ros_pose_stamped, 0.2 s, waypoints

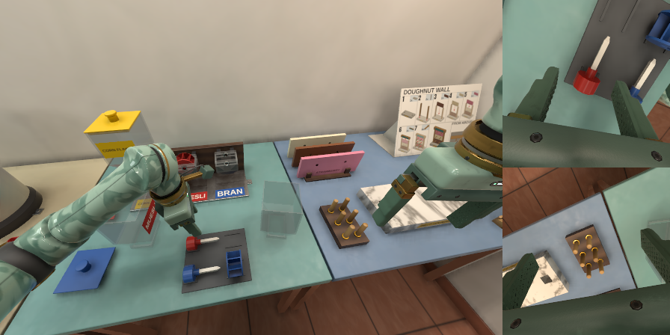R 335 -258 1062, 0 0 -100, 0 100 0, 110. L 421 159 887, 6 -14 -99, -93 -38 0, 58. Base. Camera 178 2 1309, 73 2 -68, 3 -100 0
right_pose: {position: {x: 0.3347, y: -0.2581, z: 1.0616}, orientation: {x: 0.000, y: -1.000, z: 0.000, w: 0.001}}
right_gripper: {position: 0.1100}
left_pose: {position: {x: 0.4213, y: 0.1587, z: 0.8870}, orientation: {x: 0.828, y: -0.556, z: 0.064, w: 0.041}}
left_gripper: {position: 0.0577}
base: {forward: 0.0000, left: 0.0000, turn_left: 0.000}

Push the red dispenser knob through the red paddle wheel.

right_pose: {position: {x: 0.3345, y: -0.2583, z: 1.0620}, orientation: {x: 0.000, y: -1.000, z: 0.000, w: 0.000}}
left_pose: {position: {x: 0.4087, y: 0.1587, z: 0.8710}, orientation: {x: 0.787, y: -0.613, z: 0.061, w: 0.046}}
left_gripper: {position: 0.0607}
base: {forward: 0.0004, left: -0.0006, turn_left: 0.000}
